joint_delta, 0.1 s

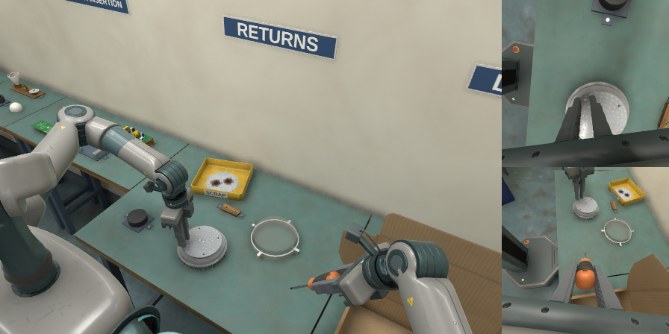R joints 99 89 -80 126 -58 77 -36, 421 -349 272, 15 55 -82, 97 -26 0, 32. L joints 92 34 -102 126 -95 80 -159, 467 120 66, 0 0 -100, 94 33 0, 19. Torso joints 664. Base. Camera -49 -470 968, 65 42 -63, 54 -84 -1

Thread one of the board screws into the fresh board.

R500500500500500500500468 L510501508502516506498500 B500500500
